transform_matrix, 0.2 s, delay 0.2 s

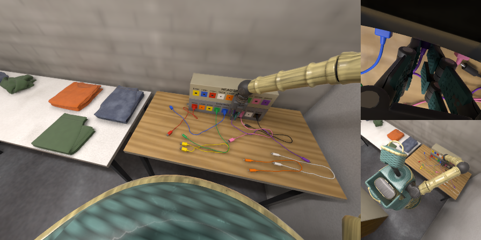R 791 -142 64, 7 0 -100, 7 -100 1, 13. Base. Camera 120 22 702, 63 19 -75, 30 -96 0
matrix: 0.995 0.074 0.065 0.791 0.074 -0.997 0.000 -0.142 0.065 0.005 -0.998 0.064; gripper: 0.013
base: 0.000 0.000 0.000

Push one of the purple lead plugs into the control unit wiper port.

matrix: 0.995 0.074 0.062 0.793 0.075 -0.997 0.000 -0.141 0.062 0.005 -0.998 0.062; gripper: 0.000
base: 0.001 0.000 0.001
